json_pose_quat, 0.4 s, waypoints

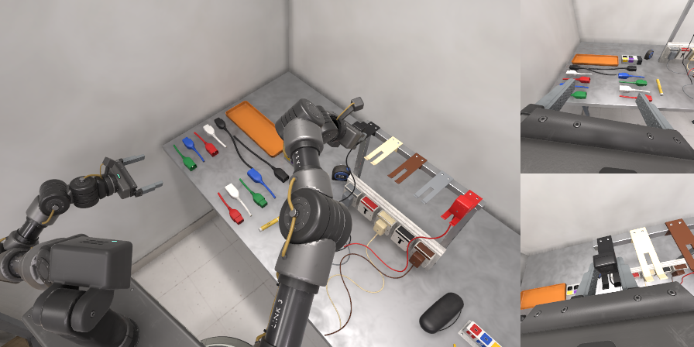R 786 -47 438, 74 -16 -65, -22 -98 0, 34. L 403 470 268, 91 -16 -38, -25 -95 -19, 110. Camera 128 -306 1191, 42 41 -81, 62 -78 -7
{"right": {"position": [0.786, -0.047, 0.438], "rotation": [0.045, 0.904, -0.101, 0.414], "gripper": 0.034}, "left": {"position": [0.403, 0.470, 0.268], "rotation": [0.009, -0.814, 0.159, -0.558], "gripper": 0.110}}

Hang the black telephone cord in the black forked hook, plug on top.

{"right": {"position": [0.786, -0.046, 0.438], "gripper": 0.050}}
